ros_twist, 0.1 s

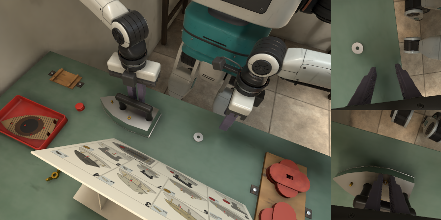R 402 -121 53, 4 1 -100, -25 97 0, 15. L 310 148 54, 0 0 -100, -99 -13 0, 46. Base. Camera 666 118 580, -46 -24 -86, -52 85 4

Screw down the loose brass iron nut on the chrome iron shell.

right_twist: {linear: {x: -0.001, y: -0.004, z: 0.000}, angular: {x: 0.00, y: 0.00, z: 0.65}}
right_gripper: {position: 0.015}
left_twist: {linear: {x: 0.000, y: 0.000, z: 0.000}, angular: {x: 0.00, y: 0.00, z: 0.00}}
left_gripper: {position: 0.046}
cmd_vel: {linear: {x: 0.000, y: 0.000}, angular: {z: 0.00}}
